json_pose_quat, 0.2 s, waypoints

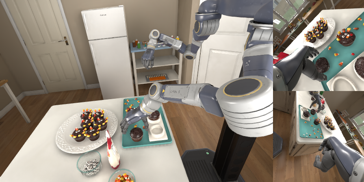R 389 -348 148, 0 0 -100, 58 81 0, 9, tips 17 30 106, 18 64 107, 6 44 74, -10 40 66, -21 39 60. L 520 142 65, 0 0 -100, -98 18 0, 84, tips 15 3 124, 21 -96 126, 4 -96 125, -13 -97 122, -28 -97 106. Base. Camera 495 651 575, 1 -86 -52, -99 5 -10
{"right": {"position": [0.389, -0.348, 0.148], "rotation": [0.001, -0.305, -0.952, 0.000], "gripper": 0.009, "thumb": [0.017, 0.030, 0.106], "index": [0.018, 0.064, 0.107], "middle": [0.006, 0.044, 0.074], "ring": [-0.010, 0.040, 0.066], "little": [-0.021, 0.039, 0.060]}, "left": {"position": [0.520, 0.142, 0.065], "rotation": [0.001, 0.641, -0.768, 0.002], "gripper": 0.084, "thumb": [0.015, 0.003, 0.124], "index": [0.021, -0.096, 0.126], "middle": [0.004, -0.096, 0.125], "ring": [-0.013, -0.097, 0.122], "little": [-0.028, -0.097, 0.106]}, "base": [0.000, 0.000, 0.000]}

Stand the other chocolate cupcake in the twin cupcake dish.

{"right": {"position": [0.389, -0.347, 0.149], "rotation": [0.000, -0.311, -0.951, 0.000], "index": [0.017, 0.064, 0.108], "middle": [0.006, 0.044, 0.075], "ring": [-0.010, 0.041, 0.065]}, "left": {"position": [0.520, 0.142, 0.066], "rotation": [0.003, 0.637, -0.771, -0.001]}}
